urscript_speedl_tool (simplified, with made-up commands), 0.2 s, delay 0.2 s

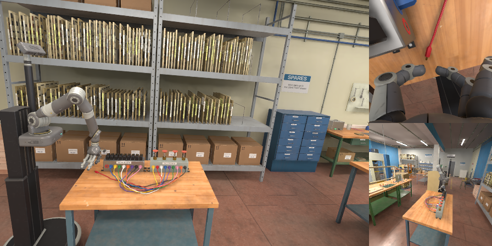R -717 845 1634, -2 100 -7, -21 -7 -98, 22, tips 0 -23 158, 30 123 158, 0 22 160, -30 125 157. Base. Camera 925, 2 24 97, 100 -8 0

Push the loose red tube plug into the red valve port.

speedl(in_tool([-0.008, -0.014, 0.120, -0.01, 0.08, 0.03]), a=5)
rq_move(213)
set_thumb([0.000, 0.000, 0.000])
set_index([0.000, 0.000, 0.000])
set_middle([0.000, 0.000, 0.000])
set_ring([0.000, 0.000, 0.000])
set_base([0.000, 0.000, 0.00])
